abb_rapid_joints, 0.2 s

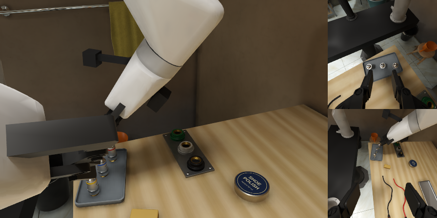R joints 10 -50 -20 147 32 75 -100, 338 -249 289, 17 71 -69, 99 -9 15, 89. L joints 75 44 -59 76 31 118 171, 400 30 161, -56 27 -78, 43 90 0, 40. Camera 415 -402 409, 18 86 -48, 97 -22 -4
T_ROB_R: MoveAbsJ [9.7,-49.8,-20.2,146.9,32.0,75.5,-99.7], vmax, fine, tool0;
T_ROB_R: g_MoveTo 89.0;
T_ROB_L: MoveAbsJ [74.7,44.0,-59.0,75.8,31.5,118.3,170.6], vmax, fine, tool0;
T_ROB_L: g_MoveTo 40.1;

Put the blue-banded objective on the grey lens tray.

T_ROB_R: MoveAbsJ [9.6,-49.9,-20.1,147.0,32.0,75.4,-99.7], vmax, fine, tool0;
T_ROB_L: MoveAbsJ [85.4,35.2,-65.1,86.1,28.3,107.7,171.9], vmax, fine, tool0;
